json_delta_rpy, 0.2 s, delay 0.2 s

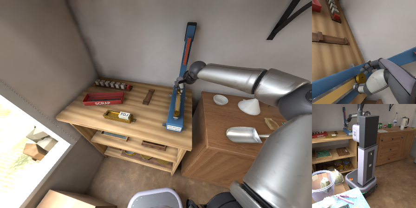R 589 -203 899, -2 1 -100, 100 9 -1, 33, tips 13 17 105, 20 62 105, 5 62 105, -8 34 55. Base. Head -7 46. Camera 131 -12 1282, 69 -8 -72, -12 -99 0

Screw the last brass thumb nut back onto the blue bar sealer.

{"arm": {"position": {"x": 0.5, "y": -0.8, "z": -0.1}, "rotation": {"roll": 0.2, "pitch": -0.2, "yaw": 22.7}, "grip": 0.41}}
